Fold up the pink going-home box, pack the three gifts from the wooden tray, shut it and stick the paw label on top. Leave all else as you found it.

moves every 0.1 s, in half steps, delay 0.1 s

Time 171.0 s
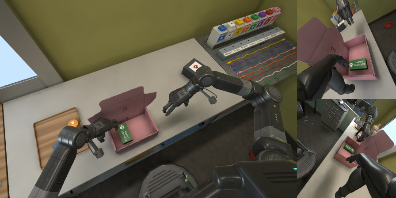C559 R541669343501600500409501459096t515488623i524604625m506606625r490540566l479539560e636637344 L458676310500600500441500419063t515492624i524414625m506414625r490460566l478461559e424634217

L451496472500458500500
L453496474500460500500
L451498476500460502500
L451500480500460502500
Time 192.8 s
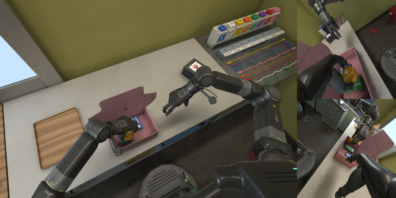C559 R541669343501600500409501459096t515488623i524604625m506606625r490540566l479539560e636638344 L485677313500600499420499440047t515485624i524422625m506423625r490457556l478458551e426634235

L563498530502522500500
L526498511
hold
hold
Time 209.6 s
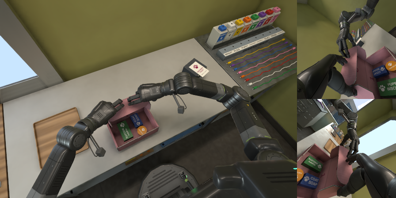C559 R496653344456588521413465466088t512494624i524599626m506595625r490541564l478539558e609648348 L466653328509585551436544437087t517504624i523403625m505402625r490460566l479461559e424632216

Rt503508501i500498500m500497500r500500499l501500499 L488494504499470482500t502496500e499484486
Rt503510501m500496500r500500497l501500498 L490494506495470484500t501496500
Rt503508501 L490494506495472484500
Rt502504501m500497501r500500497l500500498 L492496508491476486500t500497501
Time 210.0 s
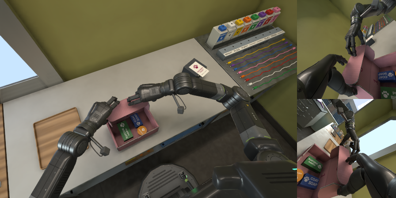C559 R495653344456588521413465466085t513497624i523598626m506596625r490541563l479539557e608648348 L463652329510584554456552427086t518503624i523403625m506402625r490460566l479461559e424630213

Rt502502501i500501500m501498501 L492498508486482489500t500497501
Rt502501501r499500500 L494500508482484489500t499497501
Rt502501500m501499500l500500501 L492500510482488489500
Ri500501500r500500502 L498504510478496493500
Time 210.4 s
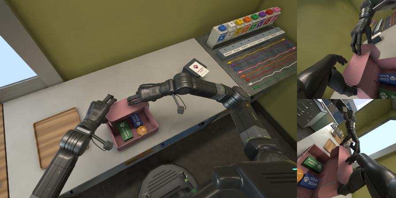C559 R495653344456588521413465466085t513497625i524598626m506596625r490541561l479540555e608648348 L462652331511587548472549417086t517504624i523403625m506402625r490460566l479461559e424629215

Rt502503500m500498500 L502506508474506499500t499496500
L506508508470512503500
R504504494500498498500t502503501l501500501 L510508504474516503500
R513512479498490502500t502502501m501499501r500500501 L520510487488520504500
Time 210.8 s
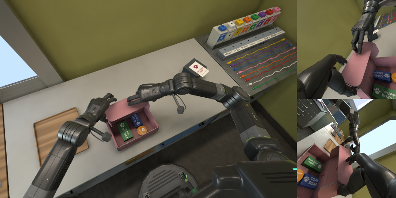C559 R495653344456588521413465466086t513497624i524599626m506596625r490540563l478540556e608648348 L461654332513594532472535411086t515503624i523403625m506402625r490460566l479461559e424628222

R523520463498480506500 L529514465506524508500t500497501
R530528453504476508500r500500501l500500501 L530520451520524505500
R530534451510476510500t502503501m501497501 L528522449528522501500
R530538455514476511500t501506501i500498500m501496500r500500499l500500499 L524526453528522497500t501498501
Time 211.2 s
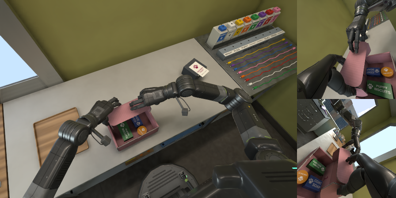C559 R499656338451586516418461457088t514496624i524599626m506598625r490540564l479539557e613652347 L466657327514594530457533416086t514503624i523403625m506402625r490460566l479461559e424630219

R528542459516474511500t501507501m500495500r500501498l500500498 L524528457524526499500
R527544463519474513500t501509501i500497500m500494500r500500497 L523530461520528499500
R525546465521474513500t500507501r500500497l501501498 L521534465516530501500i501500501e505518470
R525546469521476513500t500503500i500501500m500496500r500500497l501501498 L519536469514532501500i502500501e505520486
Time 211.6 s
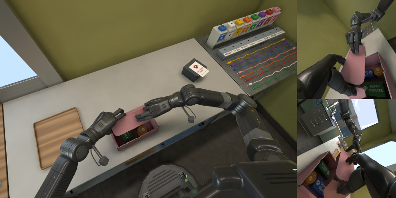C559 R504663330441579517431460440083t515499625i523597626m506597625r490541562l478539556e621658343 L470662318521588543445546431087t515504625i523402625m506402625r490460566l479461559e425634208

R523544475522478511500t500501500r500501499l500501499 L517534473510532504500e504520494
R513530483516486507500t500499500i500502500m500498501 L513524481506524504500i501502500m500502500
R506512494i500501500r500500502l500499501 Lt500492501i501504500m500504500r500500498l500500498
Rt499500500i500501500l500499502 Lt500488502i501507501m500506500r500500497
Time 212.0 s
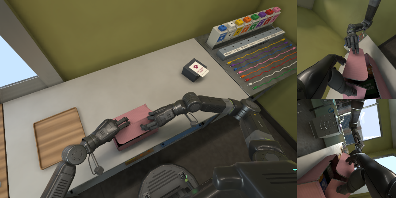C559 R508671325433572518443465426083t516499625i524598626m506596625r490541560l479541554e627663339 L473669313528585544433550446088t516505625i522402626m506402625r490460566l479461559e426638206

Rt499500500m500499500r500499503 Li501506501m500504500l501500497
Rl500500502 Lt499492501r500500497
Rt499501500 Lt499497500i501503500m500499500r500500497l501499498
Rt499502500 Lt499500499m500498500l500500498
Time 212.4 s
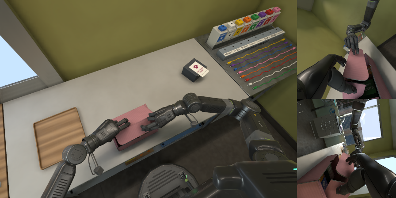C559 R508671325432571518443465426086t516497625i524599626m506597625r491540563l478540557e627663339 L474669313528585544432550447079t516499626i522404626m506408625r490460562l479461556e426638206

Rt499503500 Lt499501499i502502500r500499498l500499498
Rm500498500 Lt499500500i502501500m500498500r500499500l500499500
Rt499502500 Lt499499500l500500501
Lt500499500r500500502l500500502
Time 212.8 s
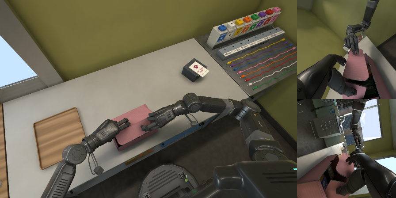C559 R508671325432571518443465426086t516497624i524599626m507597625r491540563l478540557e627663339 L474669313528585544432550447084t515504624i522403625m506406625r490459560l479460554e426638206

Lm500499500r500500502l500501502
Rr499500501 Lr500500502
Rt499501501l501500501 Lr500500502l500500502
Rr500500501 Lt500498501
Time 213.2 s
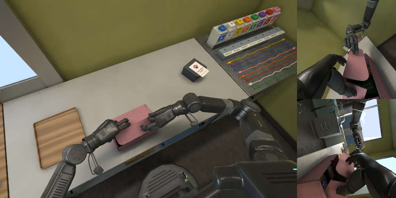C559 R508671325432571518443465426086t516497624i524599626m507597625r490540563l478540557e627663339 L473669313528585544432550447087t515505624i522403625m506405625r490459563l479461557e426638206

Rm500499500 L496492506492498502500t500499501i501500501m500498500
Rt499504500m499498500 L483484519480492509500t500502500i501498501m500494500r500501501l501500501
Rt499508501i500498501m499496501r500500499l500500499 L473476531470486513500t500505499i501493499m500491500r500500502l500500501
Rt500509501i500497501r500500497l500500498 L469474537467482515500t500506499i500494499m500492500r500500502
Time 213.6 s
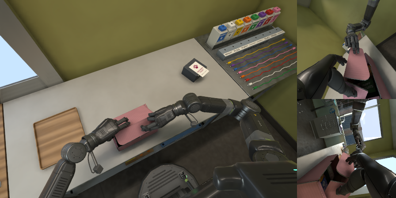C559 R508671325432571518443465426087t516496625i524599626m506597625r490540564l479540558e627663339 L472668314525588540432545443090t515507624i523402626m506402625r490459564l479460558e425637208

Rt500507501m500495500 L475478537467482515500i500494499m500495500l500501501
Ri500499500r500500497l500500498 L485486537466484513500
Rr500500497l500501498 L493492536466484513500
Rr500501498l500501498 L499494538467484515500e507466578
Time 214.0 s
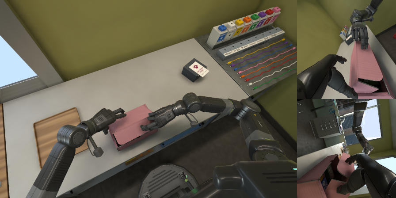C559 R508671325432571518443465425083t515499625i524596627m506597625r490540561l479540556e627663339 L467665321513597521436524427096t515512623i524395624m506394625r490459566l479461560e424632221

Rt500504500i500501499m500496500 L501496538467484515500
Rt500503500 L503498538467484515500
Rt500502500i500502499m500497500 L505506536469482515500
Rt500501500i500502500r500500502l501499501 L507510536469482515500
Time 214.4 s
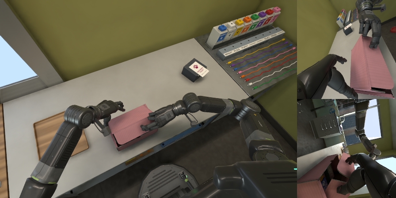C559 R508671325432571518443465425083t515499625i524597626m506597625r490541560l478541554e627663339 L466664327503600498443500418096t515512623i523396625m506394625r490459566l479461560e426626236

Rt500501500l501499502 L511516534469484515500
Rt500501500m500497500r500500503 L513520534467484515500
Rt500501501m500498501l500500502 L513524530467484515500
Rr500500502 L513524530466484513500
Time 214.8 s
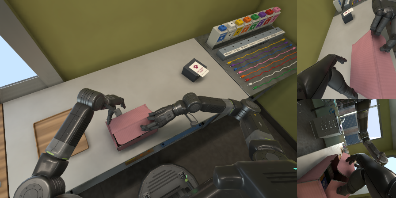C559 R508671325432571518443465426086t515498624i524599626m506597625r491541562l479540556e627663339 L467668334495597476454476414096t515512623i523396625m506394625r490459566l479461560e432621252

Rt500501500l500500502 L513524530466484513500
Rt500504500m500497500 L513524528468486513500
Rt500508501i500497501m500494500r499500499l500500499 L511524526469486515500
Rr499500497l500500498 L509526522469484515500
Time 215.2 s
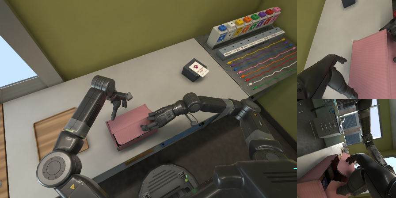C559 R508671325432571518443465426087t515497624i524599626m506598625r491541564l479540558e627662339 L469672339490588453467453418096t515512623i523396625m506394625r490459566l479461560e442620268

Rt500506501i500498500l500500498 L510530512474486513500
Rt500504500i500500499m500495500r500500497l500501498 L512538500484492507500e531508531
Rt500503500i500501499r500501498 L513536485e504510506
Rt500502500i500502500m500496500 L515524473498500500500
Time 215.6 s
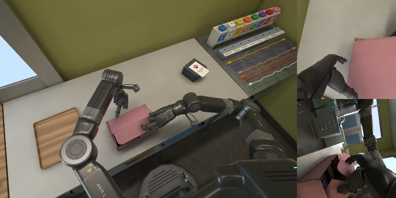C559 R508671325432571518443465426082t515500625i524596626m506597625r490541561l478540555e627663339 L472678341489577438478437426096t515512623i523396625m506394625r490459566l479461560e452621279

R498500498508502496500t500501500i500502500r500500501 L513508473
R500504498520506491500t500501500m500497500l501499501
R500510498530510489500t500500501r500499502 L502498494
R498512500532516489500m501498500r500500502l501499502 L500500496500500500500i502500500
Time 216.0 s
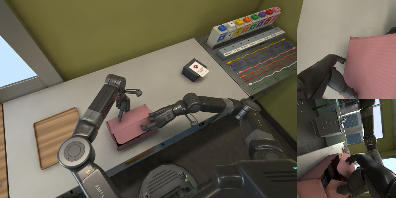C559 R508671325434572522442470425084t515498624i524598626m506597625r490541561l478540555e627662339 L474681338489577437478436426096t515512623i522394624m506394625r490459566l479461560e450622277

R498512502530520491500t500499500m501499501r500500502
R498508504526526495500t500497499i500499500m500500501r500500504l500499504 L500500496502500500500
R500512504520520497500r500499503l500500502 L502502492508494498500i502500500
R504516500512508500500r500500502l500500502 L502504488516488495500
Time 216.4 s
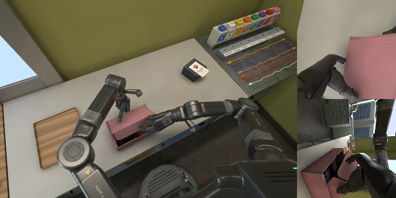C559 R508673326442568544431488428086t515498625i524598626m507599625r490541563l479539558e624662340 L474682338489577438478437426096t515512623i523394624m506394625r490459566l479461560e449622276

R508522498506496498500r500500501 L503506484522486493500i503499500
R510522496502490496500m499496501 L503510482526486493500
R512522496500486494500m499495500 L503512482530486493500t502498501
R514522497500484494500m499494500 L503514482530486493500
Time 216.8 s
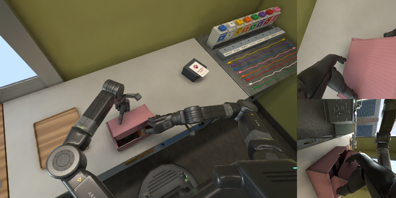C559 R510677326443567548431492428089t515496624i524597626m507601625r490540566l479539560e625664339 L474683336496585447483447417096t513514622i525394624m506394625r490459566l479461560e443622269

R510516500500486496500m498494500 L501512486524490495500i499500500
R504506502 L502508490t504495502i498500500
R500498502500498500500m498495500 Lt504494502
R500496502
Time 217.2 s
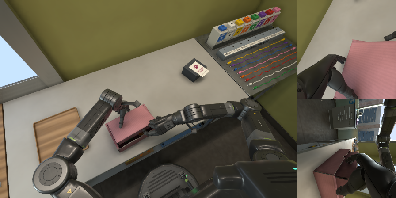C559 R511681325441569542438494422087t515496624i524597626m507598625r490540566l479539560e628661339 L475684335501591460488460409096t513515622i525394624m506394625r490459566l479461560e437624262

Lt505494502
Rm497496501 Lt505494502
Lt505493503
R500494502498498500500
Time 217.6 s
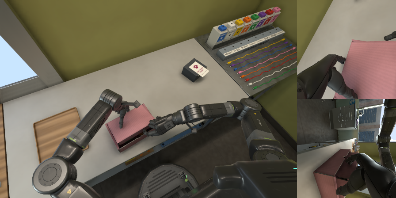C559 R512681325441569542438495422086t515496624i524597626m507597625r490540566l479539560e628661339 L475684335501591460488460409096t514514622i524393624m506394625r490459566l479461560e437624262

R502494508492490498500
R506490512486482495500 Lt505493503i500501501
R511488516482476493500m498498500
R513482516480476493500e498472512 L502506496504498500500
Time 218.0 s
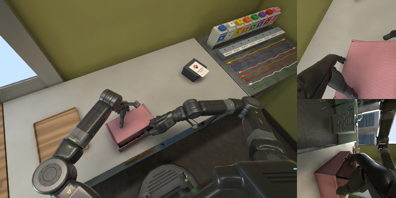C559 R513681325441574533444492417086t515496624i524597626m506597626r490540566l479539560e628658340 L475684335501591460488460409096t515513623i523394624m506394625r490459566l479461560e437624262

R515468517480482493500e498472512 L500508492508494500500t505493503
R519452519482488491500 L498508488512488500500
R523444517483492487500 L495508484512484498500t505492503i501500500
R525446521484496489500m501500500 L497508484514486497500
